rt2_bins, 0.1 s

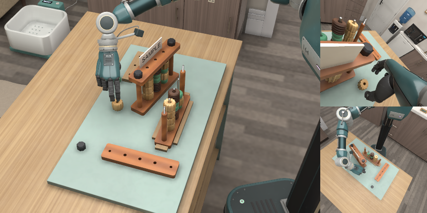R 623 -239 104, 0 1 -100, 15 99 1, 60, tips 15 9 125, 23 84 125, 6 84 125, -10 40 66, -21 39 60. Base. Camera 671 771 1064, -13 -68 -72, -98 20 0

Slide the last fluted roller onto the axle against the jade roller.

0 128 128 126 126 127 131 96 128 128 128 128 128 128 128 128 128 128 128 128 128 128 128 128 128 128
